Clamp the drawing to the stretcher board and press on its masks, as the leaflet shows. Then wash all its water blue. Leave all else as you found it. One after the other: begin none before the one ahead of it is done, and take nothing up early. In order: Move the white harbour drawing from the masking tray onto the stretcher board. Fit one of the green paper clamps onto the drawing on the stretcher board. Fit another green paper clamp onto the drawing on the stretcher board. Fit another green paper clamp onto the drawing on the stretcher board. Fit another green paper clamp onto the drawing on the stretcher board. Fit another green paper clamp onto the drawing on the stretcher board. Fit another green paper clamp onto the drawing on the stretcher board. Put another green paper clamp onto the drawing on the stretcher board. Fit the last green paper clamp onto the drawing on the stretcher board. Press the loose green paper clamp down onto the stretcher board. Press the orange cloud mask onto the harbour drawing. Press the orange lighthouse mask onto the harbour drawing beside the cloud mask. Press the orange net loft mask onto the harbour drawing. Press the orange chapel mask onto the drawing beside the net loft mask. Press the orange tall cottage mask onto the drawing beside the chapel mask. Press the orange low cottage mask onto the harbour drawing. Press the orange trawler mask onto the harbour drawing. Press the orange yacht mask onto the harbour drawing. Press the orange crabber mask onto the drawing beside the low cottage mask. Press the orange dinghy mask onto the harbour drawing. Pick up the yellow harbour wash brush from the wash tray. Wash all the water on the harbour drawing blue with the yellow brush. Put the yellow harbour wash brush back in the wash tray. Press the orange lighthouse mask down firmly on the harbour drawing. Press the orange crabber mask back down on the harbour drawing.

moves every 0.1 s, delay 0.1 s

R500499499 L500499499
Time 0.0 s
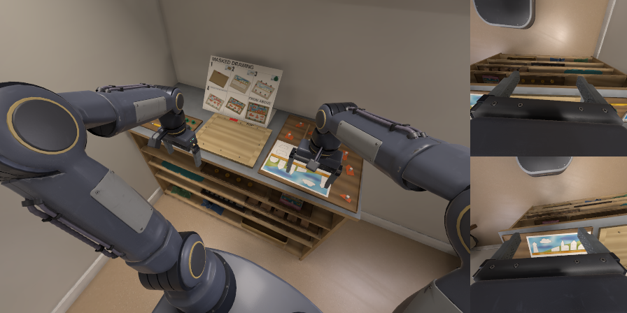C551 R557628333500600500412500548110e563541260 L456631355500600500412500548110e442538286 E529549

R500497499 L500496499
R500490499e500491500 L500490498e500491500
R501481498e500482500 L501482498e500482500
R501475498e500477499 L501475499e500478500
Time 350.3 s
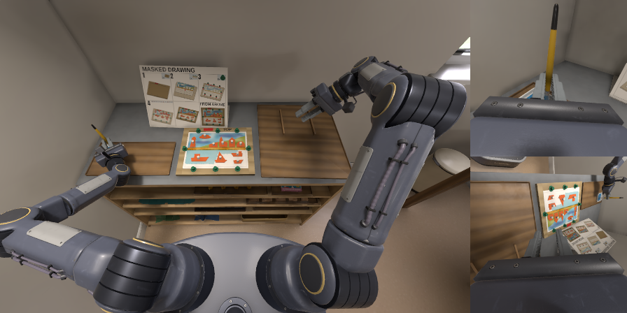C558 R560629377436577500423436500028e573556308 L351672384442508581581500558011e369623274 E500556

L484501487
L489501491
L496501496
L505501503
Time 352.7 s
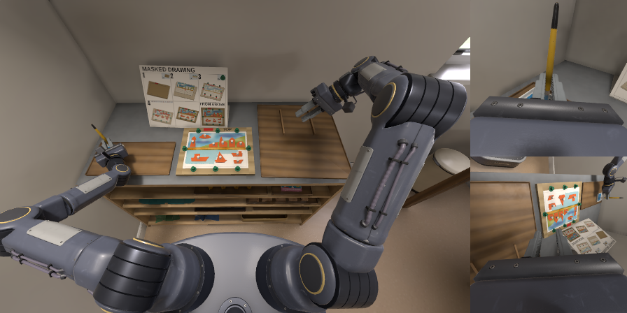C558 R560629377436577500423436500028e573556308 L352672385442507581582500558011e369623275 E500556

L483500487
L489500491
L497500497
L507500503
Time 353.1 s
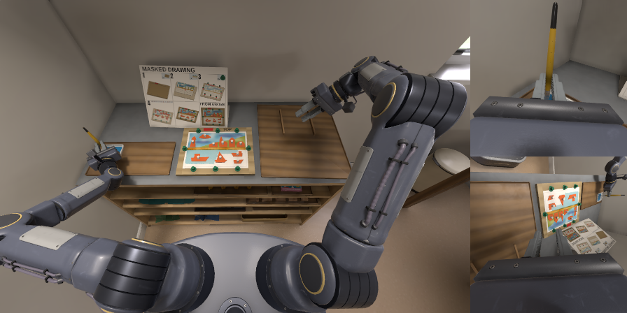C558 R560629377436577500423436500028e573556308 L347672381442508581581500558011e368622271 E500556

L514500508
L518500511
L518500512
L511500507
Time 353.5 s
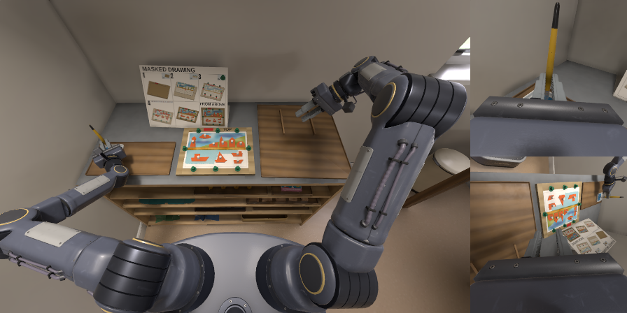C558 R560629377436577500423436500028e573556308 L352672384442508581581501558011e369623274 E500556

hold
L495500495
L489500490
L490500491
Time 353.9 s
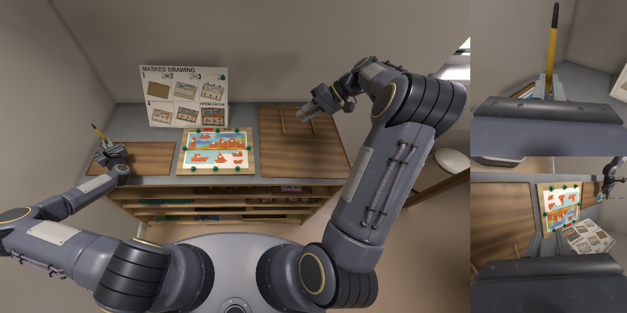C558 R560629377436577500423436500028e573556308 L352672385442508581582500558011e369623275 E500556

L496500496
hold
hold
L499487498
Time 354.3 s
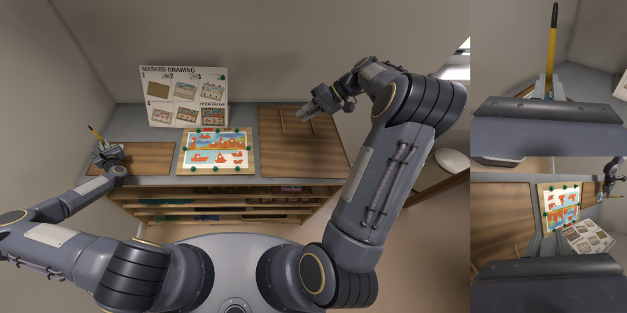C558 R560629377436577500423436500028e573556308 L351672383442508581582499558011e368623273 E500556

L501475498
L513472499500501500500
L527477499500503500500
L541486498501505500500
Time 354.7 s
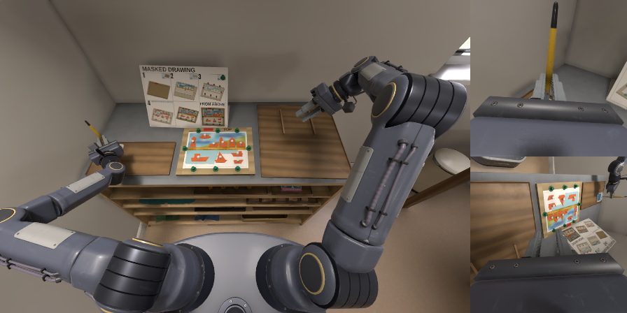C558 R560629377436577500423436500028e574556308 L354664383443509582582500557011e368617272 E500556

L550494498501507499500
L556498498501508499500
L555499498500507500500
L557500498500507500500
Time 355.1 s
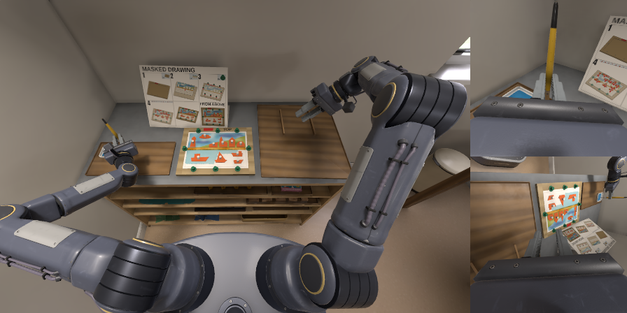C558 R560629377436577500423436500028e573556308 L378662382453509588588499548011e369616275 E500556

L556499498501507499500e505507517
L555499497501508499500
L556499497500508499500
L555499498500507499500
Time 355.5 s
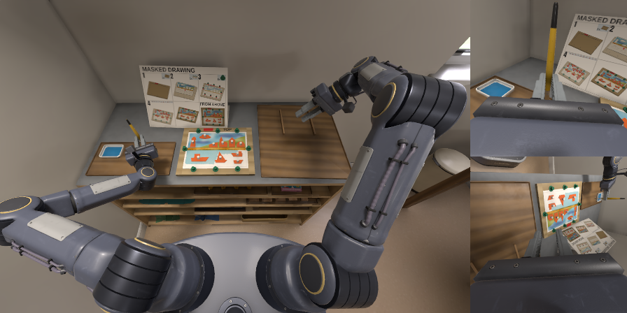C558 R560629377436577500423436500028e573556308 L399662381462509592592498539011e370619280 E500556

L555499498501507499500
L555499498501507499500
L555499498500507499500
L555499498500507500500
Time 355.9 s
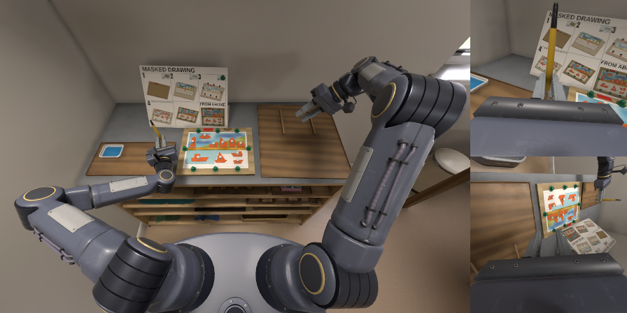C558 R560629377436577500423436500028e573556308 L423662381471509595596496529011e375625290 E500556

L555499498501508500500
L556499497501508499500e524514530
L556499497501508499500e527512531
L556499498500507499500
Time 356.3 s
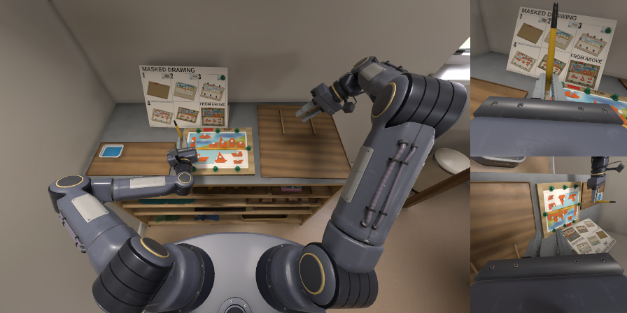C558 R560629377436577500423436500028e573556308 L446662380482508598598495518011e384631302 E500556

L555499498500507499500
L556499498500508499500
L555500497501508499500
L550502497501507499500
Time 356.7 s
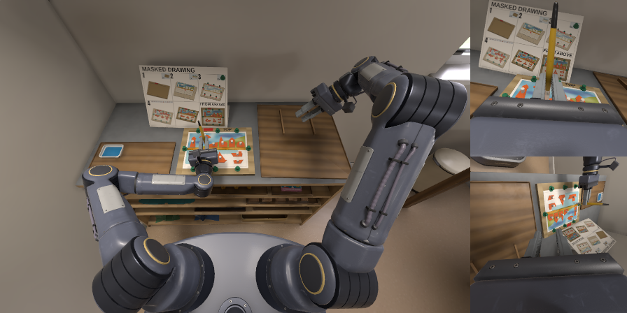C558 R560629377436577500423436500028e573556308 L473662379494508600600493506011e400639316 E500556

L542505498500506499500
L527513498
L510519499
L501514499
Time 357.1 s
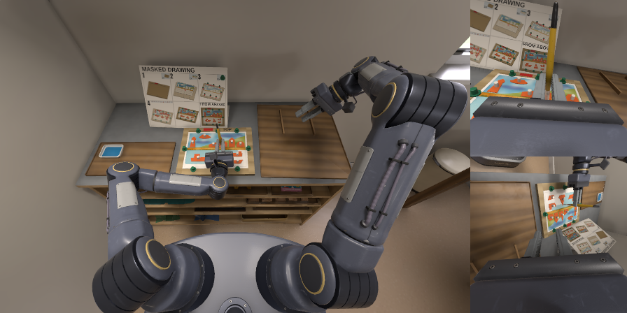C558 R560629377436577500423436500028e573556307 L485667379500508600600493501011e409644320 E500556

hold
hold
hold
hold
hold
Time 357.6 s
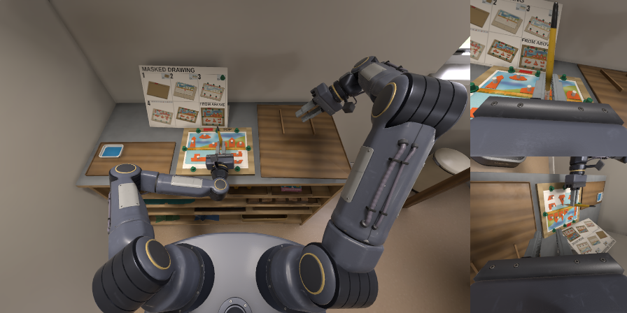C558 R560629377436577500423436500028e573556307 L485668379500508600600493501011e409645320 E500556

L499499499
hold
hold
hold
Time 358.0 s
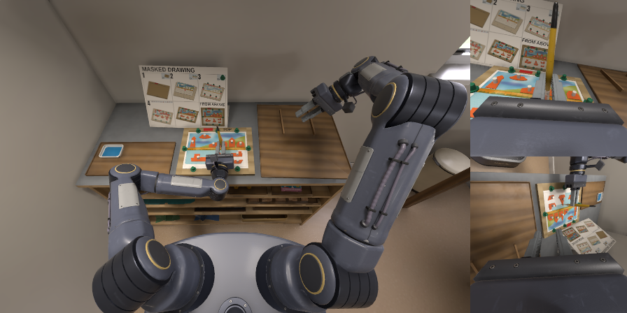C558 R560629377436577500423436500028e573556308 L485668379500508600600493501011e409645320 E500556

L498500500501500500500
L498501500502500501500
L499503498
L500504497501500500500
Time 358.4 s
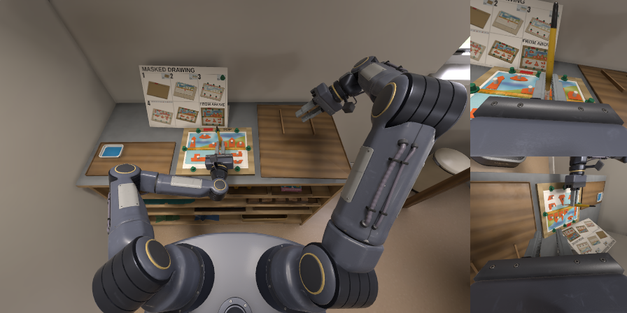C558 R560629377436577500423436500028e573556308 L484669379500507600600493501011e409645320 E500556

L502503498
L506501499
L511501499
L514501499
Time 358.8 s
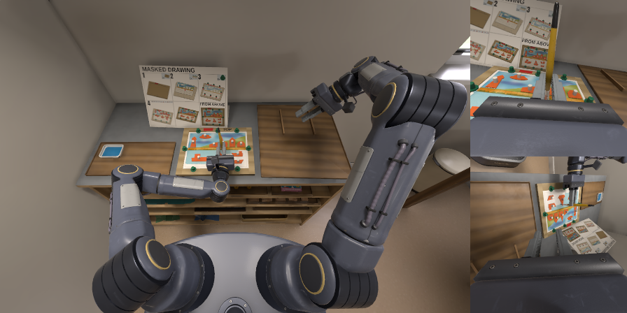C558 R560629377436577500423436500028e573556308 L486670379499506600600494501011e412647321 E500556

L516501499
L516501499499500500500
L514501499499500506500
L512500499499501511500
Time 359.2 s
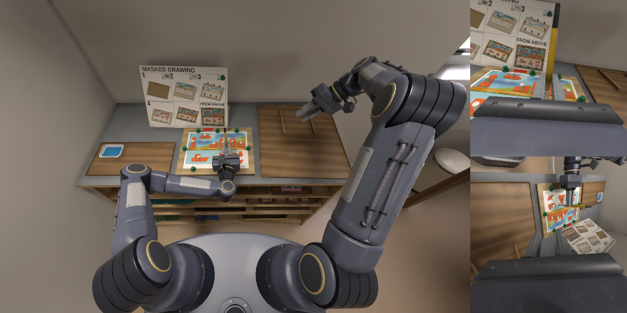C558 R560629377436577500423436500028e573556308 L492670379498506600600498502011e417648323 E500556

L508497500499501508500
L503494500
L502494495500500501500e504494504
L504497490500500502500e506497504
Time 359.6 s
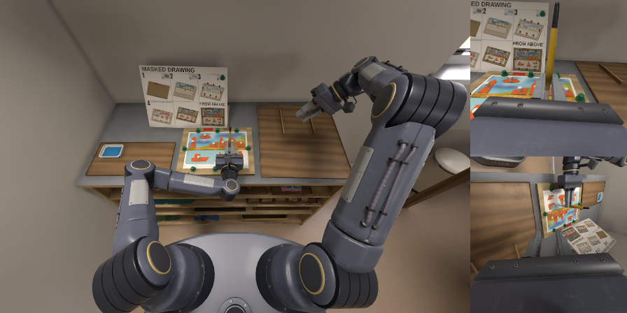C558 R560629377436577500423436500028e573556307 L494669379499507600600505501011e419646325 E500556

L503502491500500502500
L501506495
L497504498
L493501499
